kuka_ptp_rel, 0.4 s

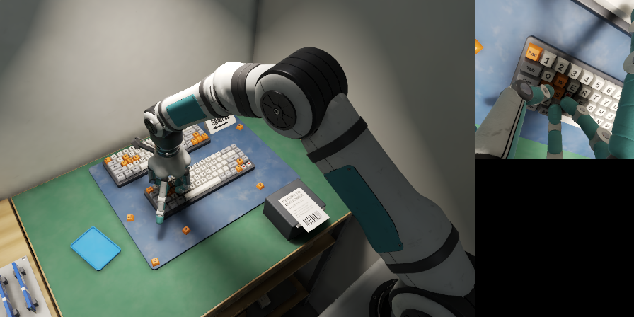R joints -8 50 84 0 45 128, 667 91 59, 0 0 -100, -50 -87 0, 15, tips 0 -15 146, 111 -36 130, 10 13 147, -9 13 147, -112 -36 130. Torso joints 764. Base. Camera 107 382 895, 48 -45 -75, -63 -77 5

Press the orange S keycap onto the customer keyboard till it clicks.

PTP_REL {A1 0.04, A2 0.49, A3 -0.89, A4 0.00, A5 0.40, A6 -0.04}
GRIP(0.4)
SET_thumb({thumb_x 0.0, thumb_y 4.7, thumb_z 0.1})
SET_middle({middle_x -2.5, middle_y -3.5, middle_z 0.3})
SET_ring({ring_x 2.8, ring_y -3.3, ring_z 0.2})
